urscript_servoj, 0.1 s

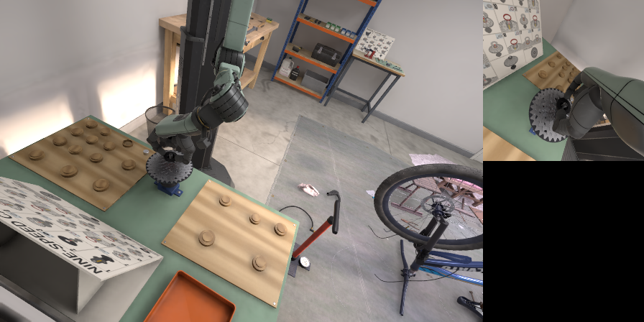R joints 26 15 90 -39 -112 95, 440 -313 145, -1 0 -100, -69 -73 1, 17, tips 23 31 129, 23 81 131, 8 53 76, -13 51 67. Torso joints 820. Base. Camera 900 -448 637, -56 48 -68, 43 87 26
servoj([0.4505, 0.2551, 1.5716, -0.6750, -1.9588, 1.6537])
rq_move(217)
set_thumb([0.023, 0.031, 0.129])
set_index([0.023, 0.081, 0.131])
set_middle([0.008, 0.053, 0.076])
set_ring([-0.013, 0.051, 0.067])
set_torso([0.820])
set_base([0.000, 0.000, 0.0000])

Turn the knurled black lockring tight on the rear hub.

servoj([0.4503, 0.2527, 1.5751, -0.6719, -1.9587, 1.6499])
rq_move(251)
set_thumb([0.022, 0.036, 0.127])
set_index([0.024, 0.072, 0.127])
set_middle([0.008, 0.053, 0.077])
set_base([0.000, 0.000, 0.0005])
